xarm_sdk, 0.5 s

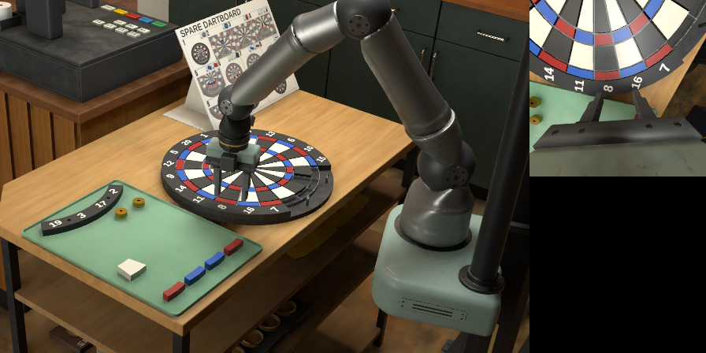R 490 10 75, 0 0 -100, -100 -1 0, 52. Base. Camera 75 1518 1029, 19 -84 -50, -96 -26 7
arm.set_servo_cartesian([490.1, 9.6, 75.4, 179.9, -0.2, -89.5])
arm.set_gripper_position(404)
base.move(0.0, 0.0, 0.0)

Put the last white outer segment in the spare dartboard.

arm.set_servo_cartesian([545.1, 124.2, 74.6, 180.1, 0.0, -97.1])
base.move(-0.1, -0.1, 0.0)
